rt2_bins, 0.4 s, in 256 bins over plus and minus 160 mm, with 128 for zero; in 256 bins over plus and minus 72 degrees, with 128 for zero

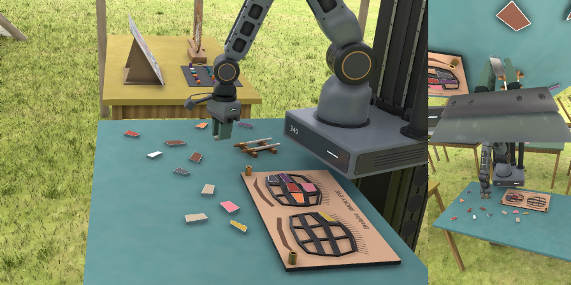R 364 -139 889, 0 0 -100, 9 -100 1, 21. Base. Camera 1001 1039 1441, -42 -81 -40, -90 44 5

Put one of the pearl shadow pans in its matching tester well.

0 117 216 128 128 128 180 255 128 128 128
